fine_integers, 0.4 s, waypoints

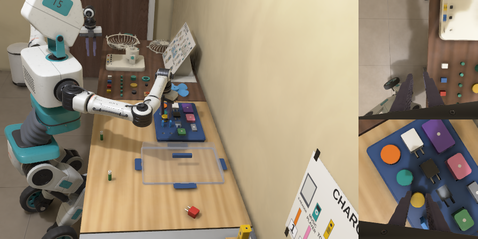R 534 -257 62, 19 8 -98, 39 -92 0, 34. L 400 400 162, 1 0 -100, 95 -31 0, 26. Base. Camera -403 -1572 1091, 52 66 -55, 82 -56 10
53409,-25650,6218,-30173,-6193,-3099,3397,40024,39976,16174,25390,18485,95,2573,0,0,0

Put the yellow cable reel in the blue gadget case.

53408,-25652,5247,-30175,-6194,-3105,2373,40025,39972,16176,25391,18484,93,2573,-6,-6,1
